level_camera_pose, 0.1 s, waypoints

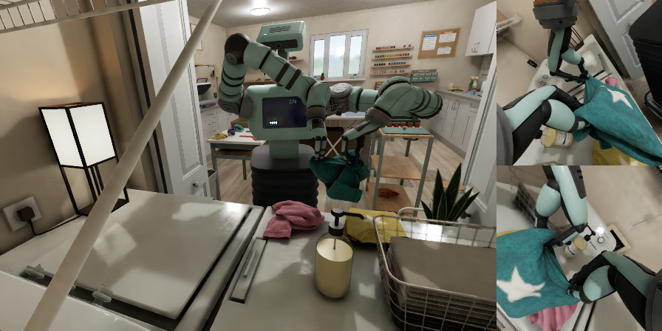R 205 248 703, -1 100 0, -19 0 -98, 0, tips 13 27 104, 18 38 104, 4 39 105. L 289 247 667, 1 100 0, 100 -1 7, 1, tips 15 -32 105, 20 -45 106, 4 -46 105. Base. Camera 470, -2 35 94, 100 6 0
R551562426499600500481500402000t500500500i500500500m500500500 L572562417501600500600499507001t500500500i500500500m500500500 B500500500

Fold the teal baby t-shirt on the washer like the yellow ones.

R551562426500600500481500402000t503525490i497485493m500492495 L573562417500600500600500506000t501474488i496516492m500508496
